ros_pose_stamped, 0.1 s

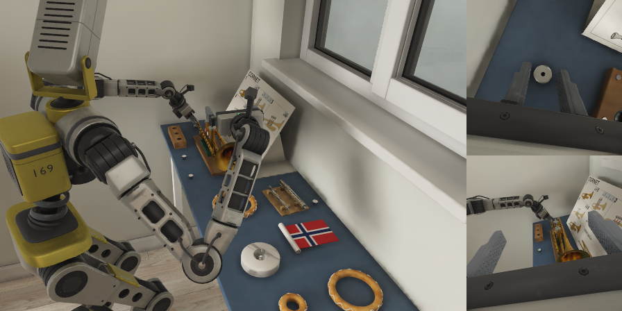R 397 -206 348, 42 91 -7, 91 -42 2, 110. L 640 322 32, 56 -11 -82, -18 -98 0, 35. Base. Camera -200 -924 763, 56 65 -52, 77 -64 2
right_pose: {position: {x: 0.3975, y: -0.2061, z: 0.3483}, orientation: {x: -0.613, y: -0.401, z: -0.577, w: 0.361}}
right_gripper: {position: 0.1100}
left_pose: {position: {x: 0.6399, y: 0.3225, z: 0.0316}, orientation: {x: 0.950, y: -0.084, z: 0.299, w: 0.029}}
left_gripper: {position: 0.0348}
base: {forward: 0.0000, left: 0.0000, turn_left: 0.000}

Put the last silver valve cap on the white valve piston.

right_pose: {position: {x: 0.3975, y: -0.2061, z: 0.3481}, orientation: {x: -0.613, y: -0.401, z: -0.577, w: 0.361}}
left_pose: {position: {x: 0.6419, y: 0.3225, z: 0.0225}, orientation: {x: 0.950, y: -0.085, z: 0.299, w: 0.028}}
